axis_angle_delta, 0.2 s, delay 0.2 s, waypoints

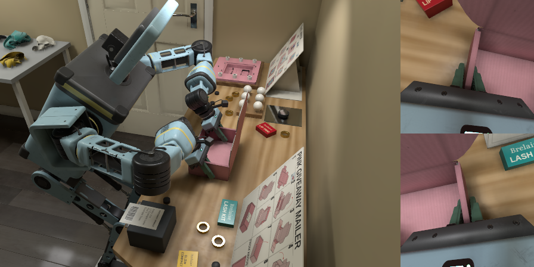R 507 -102 22, 57 -8 -82, -8 -100 4, 15. L 526 124 23, 58 -1 -82, -9 -100 -5, 16. Base. Camera 627 -961 844, -15 79 -59, 98 19 0

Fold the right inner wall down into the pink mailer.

right position: 0.0 0.0 1.0; rotation: -0.50 -0.83 -0.25 2.4
left position: 0.0 0.0 1.0; rotation: 0.05 -0.99 0.11 2.0
base: 0.0 0.0 0.0
